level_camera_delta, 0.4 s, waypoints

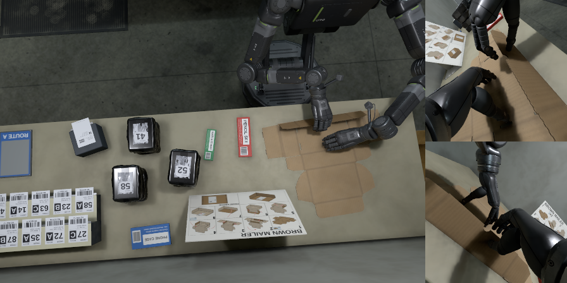R 459 1279 277, 4 92 -39, 30 -38 -87, 25, tips 16 26 125, 21 67 126, 4 65 125, -12 66 122, -28 68 109. L 544 1322 220, 0 100 -2, 98 0 20, 96, tips 15 8 124, 21 -101 126, 1 -105 125, -13 -102 122, -28 -101 104. Base. Camera 1339, 0 99 15, 100 0 0

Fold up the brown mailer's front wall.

R500513490501500500504t498494501i500498500m500500500r500500500l500500500 L501514505504501495498t500500500i500500500m505505502r500500500l500500500 B500500500
